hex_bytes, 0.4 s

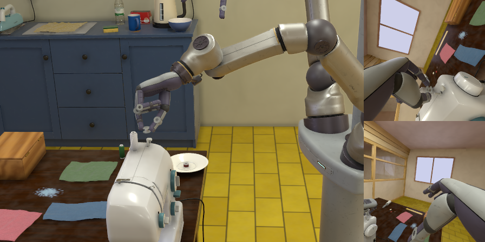R 57 345 1824, -42 71 -57, -87 -50 3, 106, tips 16 -12 136, 28 115 137, 5 116 138, -18 116 134. L -116 570 1396, -22 82 -53, 97 15 -17, 0, tips 15 -34 136, 24 -65 138, 6 -32 81, -11 -28 72. Camera 890, -2 37 93, 100 4 0

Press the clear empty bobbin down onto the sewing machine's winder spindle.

8018008008008008000008008008008008008008008008008008008007F98358A3800800800FFF800800800800800800800800800800800800
